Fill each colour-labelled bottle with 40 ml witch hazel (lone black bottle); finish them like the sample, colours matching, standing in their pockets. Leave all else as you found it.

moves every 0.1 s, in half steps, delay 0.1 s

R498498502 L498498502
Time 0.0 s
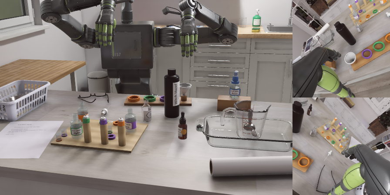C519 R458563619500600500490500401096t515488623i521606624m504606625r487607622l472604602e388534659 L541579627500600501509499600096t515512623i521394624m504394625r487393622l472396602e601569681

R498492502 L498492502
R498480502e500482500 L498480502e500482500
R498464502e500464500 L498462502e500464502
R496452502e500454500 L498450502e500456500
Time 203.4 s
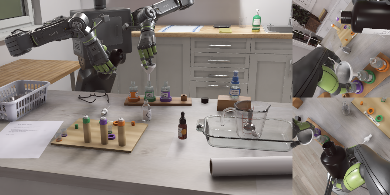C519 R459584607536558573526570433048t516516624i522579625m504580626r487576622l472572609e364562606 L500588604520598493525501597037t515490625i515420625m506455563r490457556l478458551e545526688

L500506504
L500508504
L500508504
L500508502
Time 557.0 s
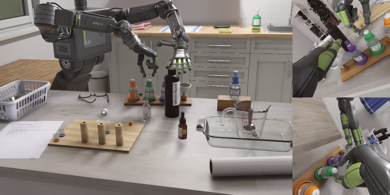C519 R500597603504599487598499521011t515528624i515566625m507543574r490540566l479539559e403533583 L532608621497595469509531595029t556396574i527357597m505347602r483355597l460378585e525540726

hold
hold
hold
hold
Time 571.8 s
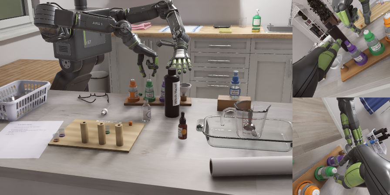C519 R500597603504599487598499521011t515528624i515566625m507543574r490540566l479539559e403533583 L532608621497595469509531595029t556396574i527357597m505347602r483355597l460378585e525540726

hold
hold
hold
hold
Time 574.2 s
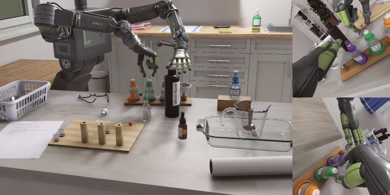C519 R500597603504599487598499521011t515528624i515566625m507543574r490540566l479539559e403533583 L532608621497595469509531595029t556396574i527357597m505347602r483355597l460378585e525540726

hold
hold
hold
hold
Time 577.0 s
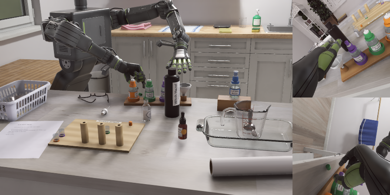C519 R489619629542564435584500554013t515527624i515567625m507543574r490540566l479539559e421551586 L532608621497595469509531595029t556396574i527357597m505347602r483355597l460378585e525540725

hold
hold
hold
hold
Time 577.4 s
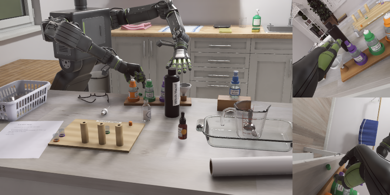C519 R489619629541564435584500554013t515527624i515567625m507543574r490540566l479539559e421551586 L532608621497595469509531595029t556396574i527357597m505347602r483355597l460378585e525540725

hold
R498498502
hold
hold
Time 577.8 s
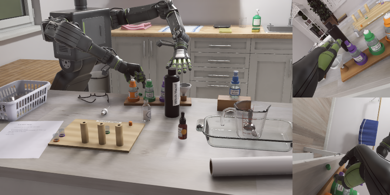C519 R489619629541564435584500554013t515527624i515567625m507543574r490540566l479539559e421551586 L532608621497595469509531595029t556396574i527357597m505347602r483355597l460378585e525540725

hold
hold
hold
hold
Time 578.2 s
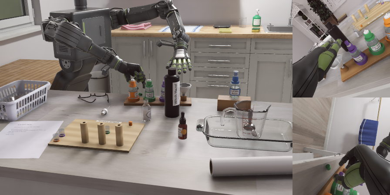C519 R489619629541564435584500554013t515527624i515567625m507543574r490540566l479539559e421551586 L532608621497595469509531595029t556396574i527357597m505347602r483355597l460378585e525540725

hold
hold
hold
hold
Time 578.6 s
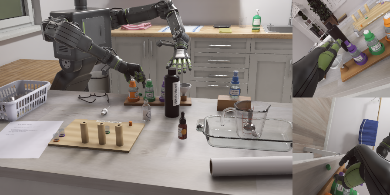C519 R489619629541564435584500554013t515527624i515567625m507543574r490540566l479539559e421551586 L532608621497595469509531595029t556396574i527357597m505347602r483355597l460378585e525540725

hold
hold
hold
hold
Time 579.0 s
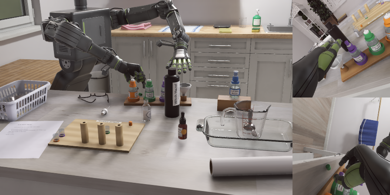C519 R489619629541564435584500554013t515527624i515567625m507543574r490540566l479539559e421551586 L532608621497595469509531595029t556396574i527357597m505347602r483355597l460378585e525540725

hold
hold
hold
hold
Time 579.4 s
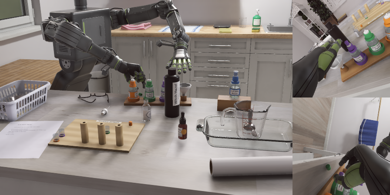C519 R489619629541564435584500554013t515527624i515567625m507543574r490540566l479539559e421551586 L532608621497595469509531595029t556396574i527357597m505347602r483355597l460378585e525540725

hold
hold
hold
hold
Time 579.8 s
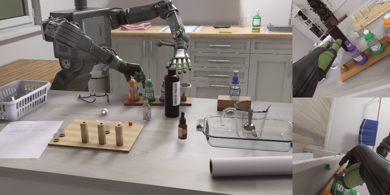C519 R489619629541564435584500554013t515527624i515567625m507543574r490540566l479539559e421551586 L532608621497595469509531595029t556396574i527357597m505347602r483355597l460378585e525540725

hold
hold
hold
hold
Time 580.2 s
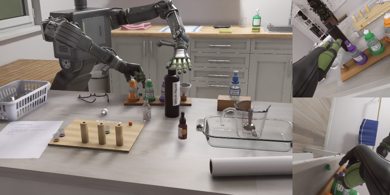C519 R489619629541564435584500554013t515527624i515567625m507543574r490540566l479539559e421551586 L532608621497595469509531595029t556396574i527357597m505347602r483355597l460378585e525540725

hold
hold
hold
hold
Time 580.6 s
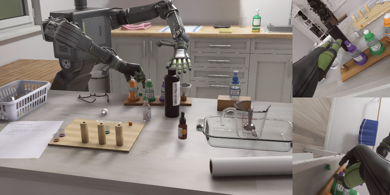C519 R489619629541564435584500554013t515527624i515567625m507543574r490540566l479539559e421551586 L532608621497595469509531595029t556396574i527357597m505347602r483355597l460378585e525540725

hold
hold
hold
hold
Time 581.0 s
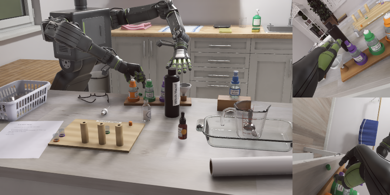C519 R489619629541564435584500554013t515527624i515567625m507543574r490540566l479539559e421551586 L532608621497595469509531595029t556396574i527357597m505347602r483355597l460378585e525540725

hold
hold
hold
hold
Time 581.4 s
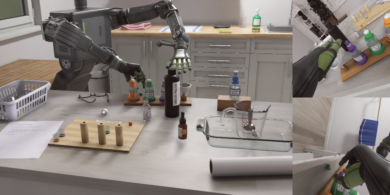C519 R489619629541564435584500554013t515527624i515567625m507543574r490540566l479539559e421551586 L532608621497595469509531595029t556396574i527357597m505347602r483355597l460378585e525540725

hold
hold
hold
hold
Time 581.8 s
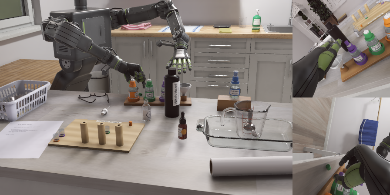C519 R489619629541564435584500554013t515527624i515567625m507543574r490540566l479539559e421551586 L532608621497595469509531595029t556396574i527357597m505347602r483355597l460378585e525540725

hold
hold
hold
hold
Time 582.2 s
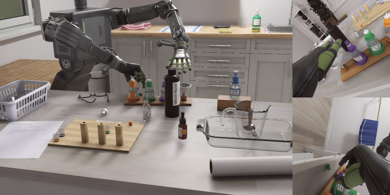C519 R489619629541564435584500554013t515527624i515567625m507543574r490540566l479539559e421551586 L532608621497595469509531595029t556396574i527357597m505347602r483355597l460378585e525540725

hold
hold
hold
hold
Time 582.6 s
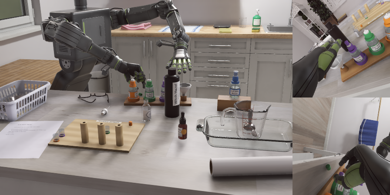C519 R489619629541564435584500554013t515527624i515567625m507543574r490540566l479539559e421551586 L532608621497595469509531595029t556396574i527357597m505347602r483355597l460378585e525540725

hold
hold
hold
hold
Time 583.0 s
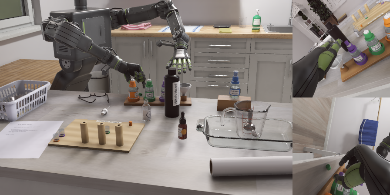C519 R489619629541564435584500554013t515527624i515567625m507543574r490540566l479539559e421551586 L532608621497595469509531595029t556396574i527357597m505347602r483355597l460378585e525540725

hold
hold
hold
hold
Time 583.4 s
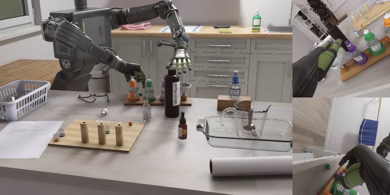C519 R489619629541564435584500554013t515527624i515567625m507543574r490540566l479539559e421551586 L532608621497595469509531595029t556396574i527357597m505347602r483355597l460378585e525540725

hold
hold
hold
hold
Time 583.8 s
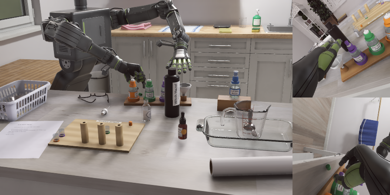C519 R489619629541564435584500554013t515527624i515567625m507543574r490540566l479539559e421551586 L532608621497595469509531595029t556396574i527357597m505347602r483355597l460378585e525540725

hold
hold
hold
hold
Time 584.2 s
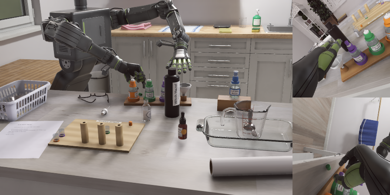C519 R489619629541564435584500554013t515527624i515567625m507543574r490540566l479539559e421551586 L532608621497595469509531595029t556396574i527357597m505347602r483355597l460378585e525540725

R500506500t500502500i500498500
R500514500t500504499i500497499
R498522500500498500500t499500500i500501500
R498522500t500504499i500497499m500500499r500500499l500500499
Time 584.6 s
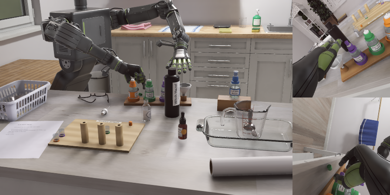C519 R490621629541564435584500554010t515528624i515565625m507543574r490540566l479539559e421552586 L532608621497595469509531595029t556396574i527357597m505347602r483355597l460378585e525540725

R498520500t500504499i500496499m500500497r500500497l500500498
R500516502l500500497
Rm500500497r500500497
R498500502t500498501i500502501m499500503r500500502l500500502
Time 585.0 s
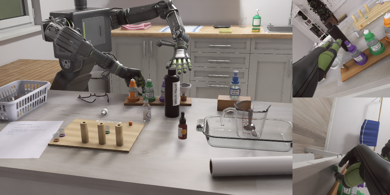C519 R490626628542564436584501555005t515532623i516562624m507543572r490540564l479539557e421556586 L532608621497595469509531595029t556396574i527357597m505347602r483355597l460378585e525540725

Rt500501500i500499500m500500501r500501501l500500501
R498498500t500496501i500504501m500500503r500500503l500500503
Rt500497501
Ri499503501
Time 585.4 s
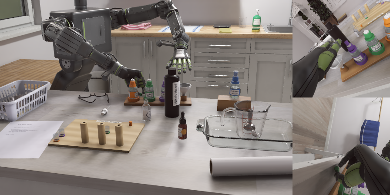C519 R490626628542564436584501555005t515532623i516562624m507543573r490540565l478539558e421556586 L532608621497595469509531595029t556396574i527357597m505347602r483355597l460378585e525540725

hold
hold
hold
hold
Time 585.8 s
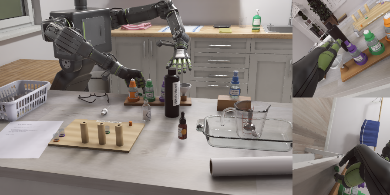C519 R490626628542564436584501555010t515529624i515565625m507543574r490540566l478539560e421556586 L532608621497595469509531595029t556396574i527357597m505347602r483355597l460378585e525540725

hold
hold
hold
hold
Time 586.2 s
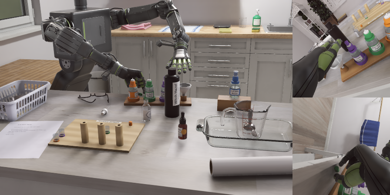C519 R490626628542564436584501555010t515529624i515565625m507543574r490540566l478539560e421556586 L532608621497595469509531595029t556396574i527357597m505347602r483355597l460378585e525540725

hold
hold
hold
hold
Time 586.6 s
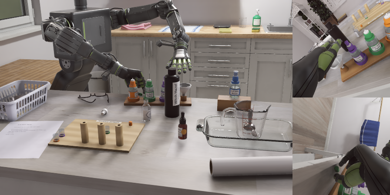C519 R490626628542564436584501555010t515529624i515565625m507543574r490540566l478539560e421556586 L532608621497595469509531595029t556396574i527357597m505347602r483355597l460378585e525540725

hold
hold
hold
hold
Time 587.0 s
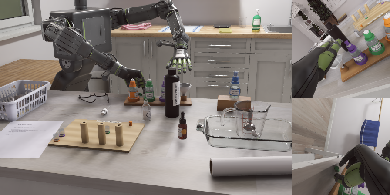C519 R490626628542564436584501555010t515529624i515565625m507543574r490540566l478539560e421556586 L532608621497595469509531595029t556396574i527357597m505347602r483355597l460378585e525540725

hold
hold
hold
hold
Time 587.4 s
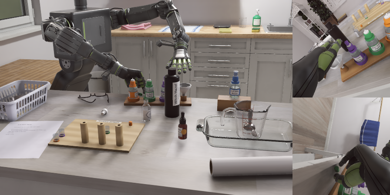C519 R490626628542564436584501555010t515529624i515565625m507543574r490540566l478539560e421556586 L532608621497595469509531595029t556396574i527357597m505347602r483355597l460378585e525540725

hold
hold
hold
hold
